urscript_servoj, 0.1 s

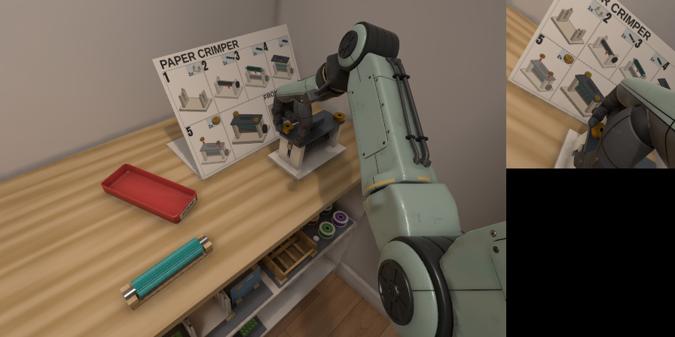R joints 3 14 100 19 -81 -30, 643 55 124, 1 0 -100, 87 49 1, 26, tips 20 28 148, 20 92 151, 8 53 89, -14 48 80. Torso joints 740. Base. Camera 123 191 513, 72 -7 -69, -8 -100 2
servoj([0.0529, 0.2471, 1.7381, 0.3397, -1.4187, -0.5233])
rq_move(198)
set_thumb([0.020, 0.028, 0.148])
set_index([0.020, 0.092, 0.151])
set_middle([0.008, 0.053, 0.089])
set_ring([-0.014, 0.048, 0.080])
set_torso([0.740])
set_base([0.000, 0.000, 0.0000])

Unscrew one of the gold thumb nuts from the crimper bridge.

servoj([0.0950, 0.2399, 1.7462, 0.3569, -1.4374, -0.5529])
rq_move(211)
set_index([0.020, 0.080, 0.149])
set_base([0.000, 0.000, 0.0003])
